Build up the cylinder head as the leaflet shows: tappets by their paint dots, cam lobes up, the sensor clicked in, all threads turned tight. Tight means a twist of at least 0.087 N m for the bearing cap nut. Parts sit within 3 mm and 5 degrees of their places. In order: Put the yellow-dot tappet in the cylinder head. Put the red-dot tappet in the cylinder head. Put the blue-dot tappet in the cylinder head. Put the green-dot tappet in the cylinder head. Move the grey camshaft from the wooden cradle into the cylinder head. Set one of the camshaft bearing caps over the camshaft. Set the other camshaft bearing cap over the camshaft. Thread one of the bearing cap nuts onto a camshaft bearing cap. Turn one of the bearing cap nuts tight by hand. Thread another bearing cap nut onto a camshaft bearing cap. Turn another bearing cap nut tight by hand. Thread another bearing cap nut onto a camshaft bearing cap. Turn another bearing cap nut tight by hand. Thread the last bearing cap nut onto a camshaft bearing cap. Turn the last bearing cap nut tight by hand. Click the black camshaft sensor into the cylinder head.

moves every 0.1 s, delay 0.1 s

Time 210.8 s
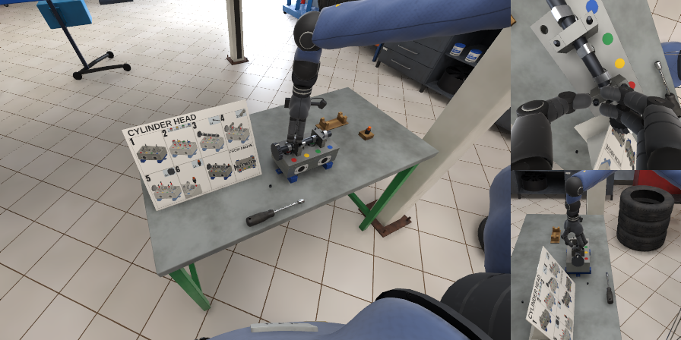C549 R537641415500600500493500400012t500482659i515516660m485517661e626521363 E488549

R498499502501452500500e494492501
R498498502501452500500
R497498501501452500500
R496499500500452500500e492492502
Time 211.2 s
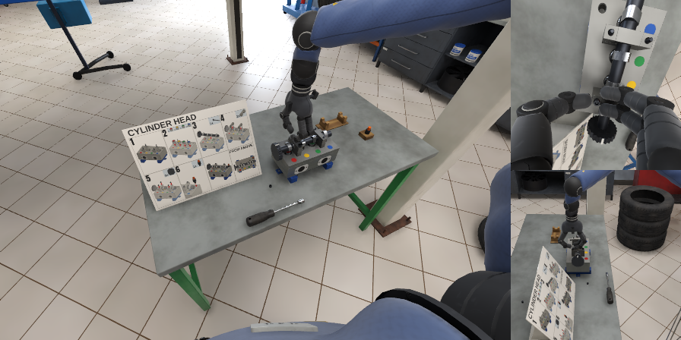C549 R536640417500600500561501421012t500482659i515516660m485517661e624517364 E488549

R496499500500452500500e491490502
R495497500500451500500e492489501
R496498499501450500500e492491501
R495498498501450500500e492491501
